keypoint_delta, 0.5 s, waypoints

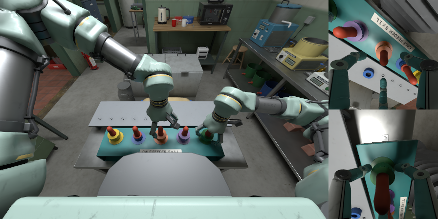R 212 492 248, 0 100 0, -56 0 -83, 60, tips 0 -38 146, 33 19 147, -33 19 146. L -18 414 253, 0 100 0, -39 0 -92, 87, tips 0 51 147, 44 -26 147, -45 -26 147. Base. Head 0 50. Camera 619, 0 77 64, 100 0 0

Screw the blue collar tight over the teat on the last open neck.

R500500501409500506590499496t500499500i500500500m500500500 L486499610587500496413501503t500500500i500500500m499500500 B500500500
